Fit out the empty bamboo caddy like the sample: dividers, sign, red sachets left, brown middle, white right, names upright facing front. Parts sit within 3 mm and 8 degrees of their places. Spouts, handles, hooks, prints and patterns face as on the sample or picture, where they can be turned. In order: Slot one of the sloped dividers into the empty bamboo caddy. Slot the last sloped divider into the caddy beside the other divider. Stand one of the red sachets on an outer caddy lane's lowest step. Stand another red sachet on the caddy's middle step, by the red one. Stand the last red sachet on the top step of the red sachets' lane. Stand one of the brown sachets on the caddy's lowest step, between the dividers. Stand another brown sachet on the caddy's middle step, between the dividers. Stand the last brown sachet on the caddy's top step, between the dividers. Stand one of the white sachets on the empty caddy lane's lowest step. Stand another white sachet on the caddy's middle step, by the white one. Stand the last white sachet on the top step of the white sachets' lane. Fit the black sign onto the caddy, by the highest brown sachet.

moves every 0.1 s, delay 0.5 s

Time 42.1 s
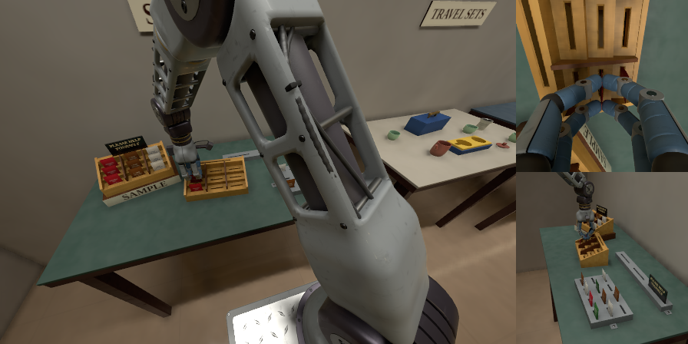C543 R442611366500600502520502402000t518493646i518508646m482506647r482492646e494492309

R500501500i500501500m500501500r500499500
Rt500499500
Ri500501500m500501500r500499500
Rt500499500i500501500m500501500r500499500
Rt500495500i500505500m500506500r500495500
R500498500t500493500i500507500m500508500r500493500
R500487500t500494500r500495500
R501475500
R507466500500502500500
R517466501500505500500
R534473502500514500500
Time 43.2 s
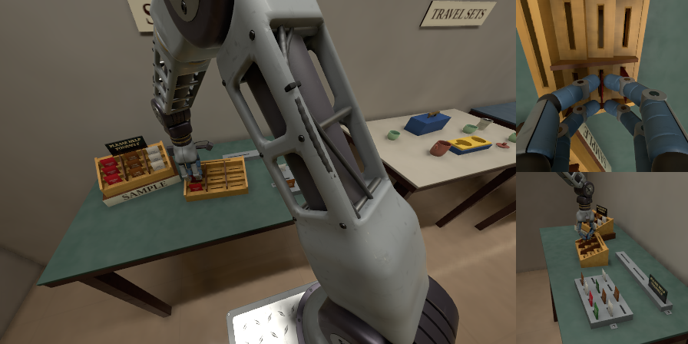C543 R442611366500600502520502402009t518488646i518513646m482512647r482487647e494492309

R549482503500523500500
R556490503499534500500
R555495503499541500500
R553499503499544500500
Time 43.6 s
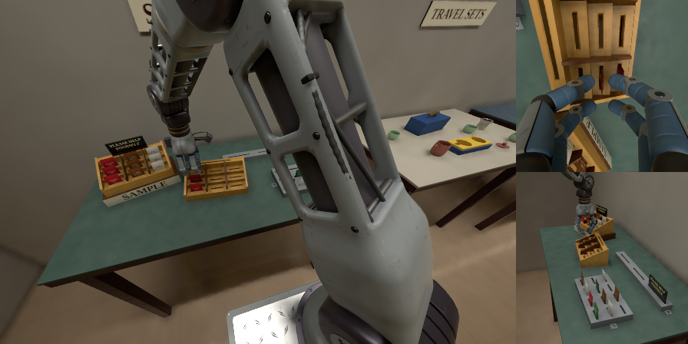C543 R445599366500600502517502401015t518484646i518516646m482516647r482484647e499487305

R553500502500545499500
R553500502500545499500
R553500503500545500500
R553500504499545500500
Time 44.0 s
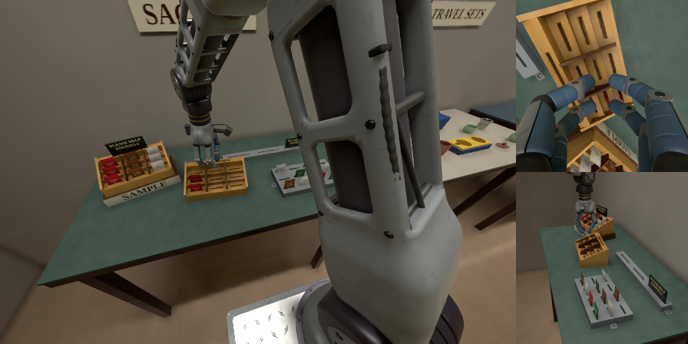C543 R465594367500600502475501403015t518484646i518516646m482516647r482484647e511481301

R552500503499545500500
R552500503499545500500
R553499502500545500500
R553500503500544500500
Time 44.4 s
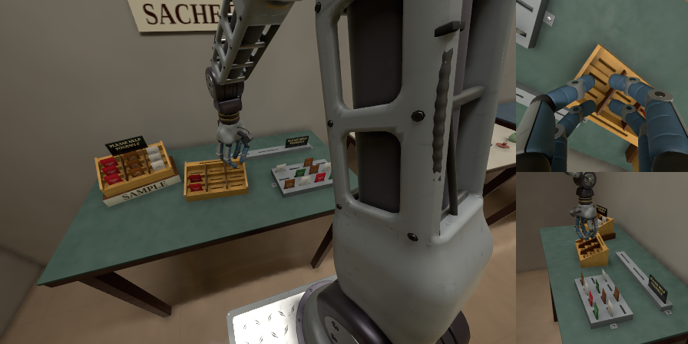C543 R486594368501600501423501436015t518484646i518516646m482516647r482484647e521477298

R553500503500544499500
R552500503500545500500
R552500502500545500500
R553501502500545500500
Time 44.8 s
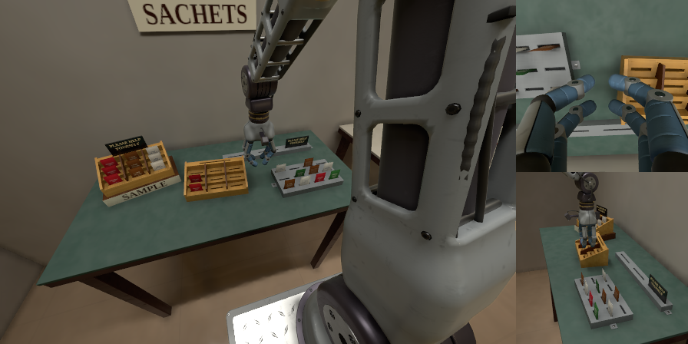C543 R507594369500600500400500493015t518484646i518516646m482516647r482484647e529475296

R553501503500544500500
R555502503500542500500
R556503503500538500500
R554508503499529499500
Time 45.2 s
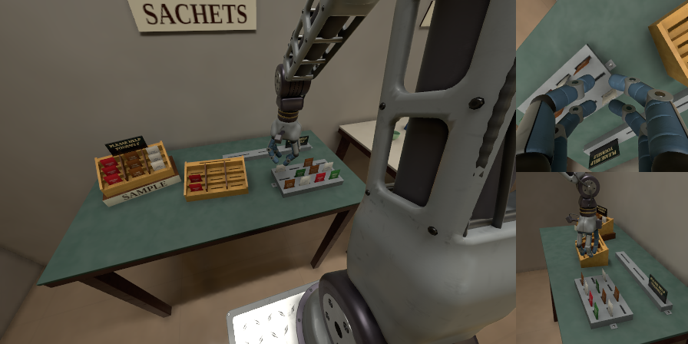C543 R528594369500600500415500552015t518484646i518516646m482516647r482484647e537474295

R547514502500519499500
R530526502500509499500
R514534500
R503539501
